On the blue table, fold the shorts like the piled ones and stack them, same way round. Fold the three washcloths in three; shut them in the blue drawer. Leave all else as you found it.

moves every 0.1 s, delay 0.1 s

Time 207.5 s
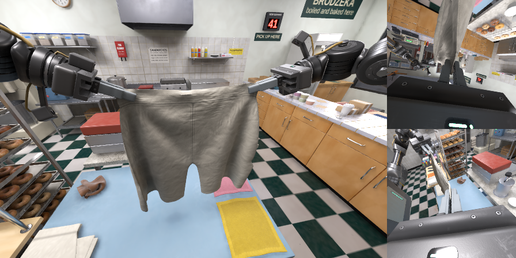C531 R542525347406534506507500600003e643530291 L464525330578547541453500588009e365510258 E488532

hold
hold
hold
hold
hold
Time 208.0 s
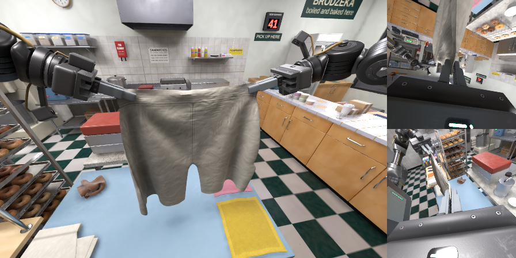C531 R542525347406534506507500600003e643530291 L464525330578547541453500588009e365510258 E488532

hold
hold
hold
hold
hold
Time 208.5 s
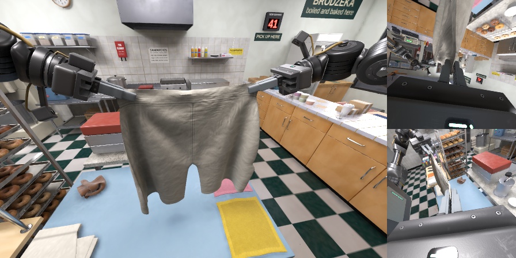C531 R542525347406534506507500600003e643530291 L464525330578547541453500588009e365510258 E488532

hold
hold
hold
hold
hold
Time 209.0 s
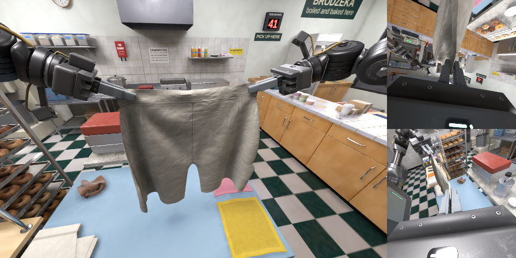C531 R542525347406534506507500600003e643530291 L464525330578547541453500588009e365510258 E488532

hold
hold
hold
hold
hold
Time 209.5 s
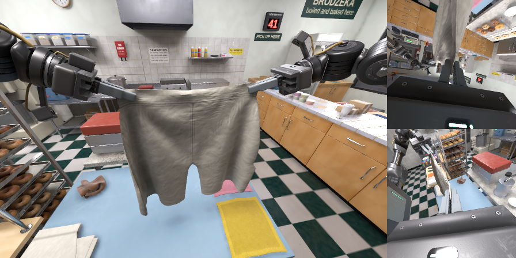C531 R542525347406534506507500600003e643530291 L464525330578547541453500588009e365510258 E488532

hold
hold
hold
hold
hold
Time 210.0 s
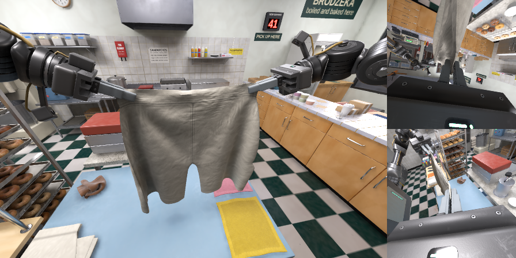C531 R542525347406534506507500600003e643530291 L464525330578547541453500588009e365510258 E488532

hold
hold
hold
hold
hold
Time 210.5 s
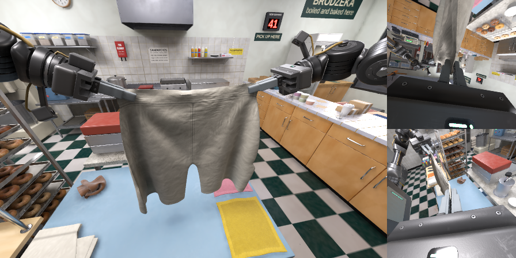C531 R542525347406534506507500600003e643530291 L464525330578547541453500588009e365510258 E488532

hold
hold
hold
hold
hold
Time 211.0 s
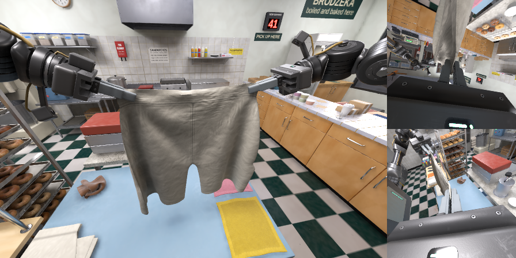C531 R542525347406534506507500600003e643530291 L464525330578547541453500588009e365510258 E488532

hold
hold
hold
R500501499 L500502499
R500506499e500506500 L500506499e500506500
R500512500e500512500 L500512500e500512500
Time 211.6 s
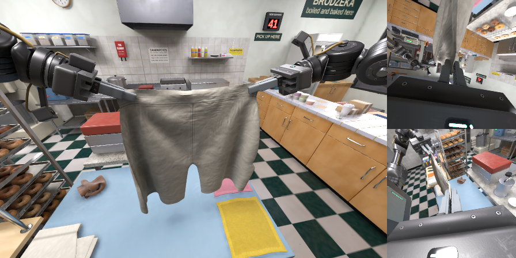C531 R541525347406534506507500600003e643530291 L464525329578547542453500588009e365511258 E488532

R500517500e500519500 L499517500e500518500
R500521500e500521500 L500521500e500522500
R500526500e501525500 L500526500e499525500
R500528500e501526499 L500528499e499526501
R501525499e501525500 L499525499e499525500
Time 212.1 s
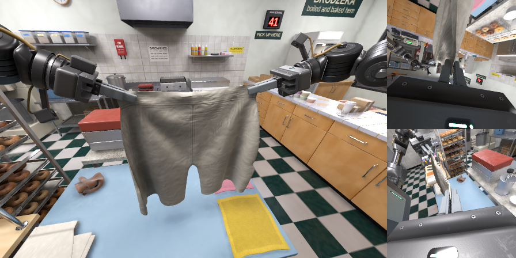C531 R541526347406534506507500600003e643530291 L464526330578547541453500588009e365511258 E488532

R501523499e500524500 L499523499e500524500
R500522499e500524500 L500522500e500523500
R500523499e500523500 L500523500e500523500
R500522499e500522500 L500521500e500522500
R500523500e500522500 L499522499e500523499
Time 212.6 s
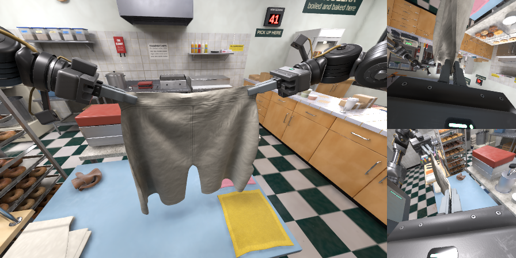C531 R542526347406534506507500600003e643531291 L464527330578547541453500588009e365511258 E488532

R500523500e500523500 L499523499e500524499
R500524499e500525500 L499525499e500525500
R500522499e500524500 L500522499e500523500
R500522500e500523500 L500522499e500523500
R501522500e500523500 L500522500e500523500
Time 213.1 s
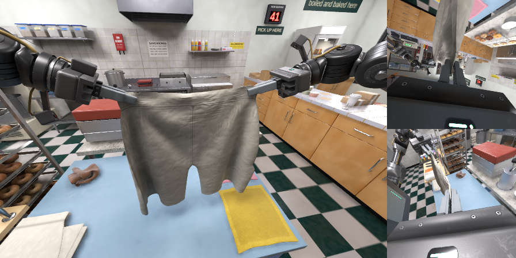C531 R541526347406534506507500600003e643530291 L464527330578547542453500588009e365511258 E488532

R501522499e500523500 L500522500e500523500
R500522499e500523500 L500521500e500522500
R500522499e500522500 L500522499e500522499
R500522500e500522500 L499522499e500523499
R500522500e500523500 L499523499e500524499
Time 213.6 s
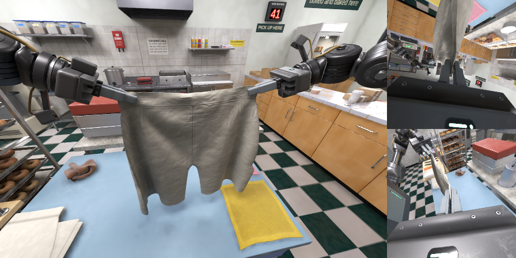C531 R542526347406534506507500600003e643529291 L464526330578547542453500588009e365510258 E488532

R500523500e500524500 L499522500e500524500
R500521499e500523500 L500521500e501523500
R500516499e499520500 L500516500e501519499
R500510499e499513500 L500510499e501513499
Re500506500
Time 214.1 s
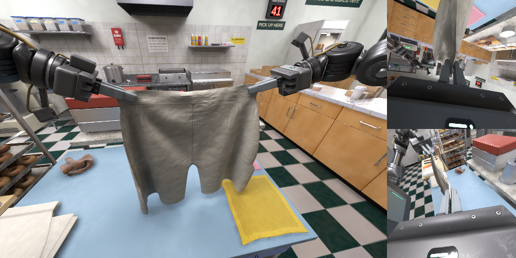C532 R541525347406534506507500600003e643529291 L464525330578547542453500588009e365510258 E488532

hold
hold
L500501499
hold
hold
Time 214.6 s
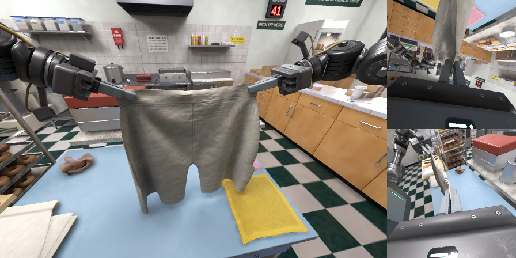C531 R541525347406534506507500600003e643529291 L464525330578547542453500588009e365510258 E488532

hold
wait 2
R499500501 L498500501
R493500507501501500500 L491500507501499501500
R485499513502502500500 L483499514502498501500
R479499517502502500500 L478499519502497501500
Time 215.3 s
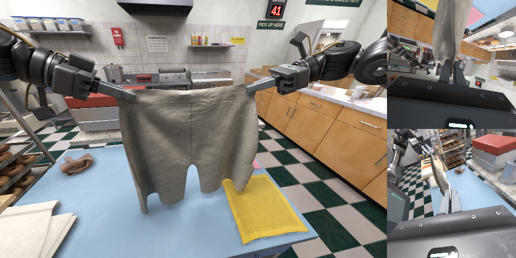C531 R539525349406534508508499600003e641528293 L461525332577547543452499588009e364511258 E488532

R476499518503503500500 L477499520502496501500
R477499518503503500500 L477499520502496501500
R479499518503503500500 L479499519502497502500
R480498517503502500500 L479498519502497502500
R479499517503503499500 L479498520503497502500
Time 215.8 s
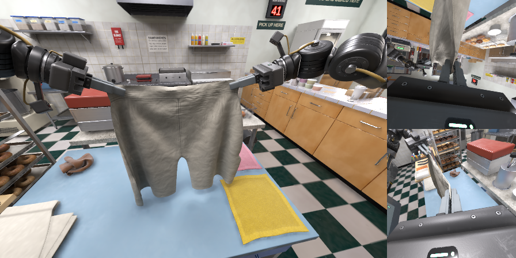C531 R528524358407534513512495599003e634524301 L451524342573548548447495585009e364512258 E488532

R479499518503503499500 L478499520503496501500e500499499
R478498518503503500500 L478499519502496501500
R478499518502503500500 L478498519502497501500
R479499518503503500500 L478498519502497502500
R479499517503503500500 L478499520503497502500
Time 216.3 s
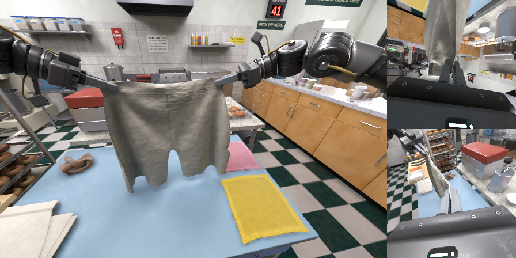C531 R516524367408534519517490598003e625520308 L439524352569547554443490581009e364512258 E488532

R479499518503503500500 L478499519503496502500
R479498517503503500500e480491511 L478499519502496501500
R479498517503502500500 L478498518502497501500
R478499516503503500500 L478498518502497501500
R478499517503503500500 L478499518503497501500
